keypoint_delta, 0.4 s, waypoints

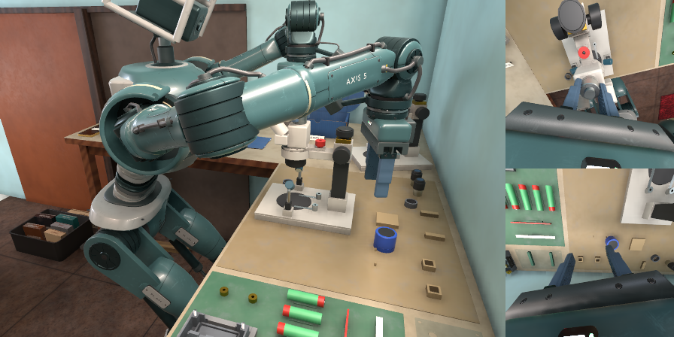R 215 278 554, 0 100 0, 5 0 100, 58. L 107 223 791, 2 100 -1, -72 1 -69, 31. Base. Camera 472, 0 41 91, 100 1 0

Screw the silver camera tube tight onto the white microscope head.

R500500500 L500500500492500493508500506 B500500500
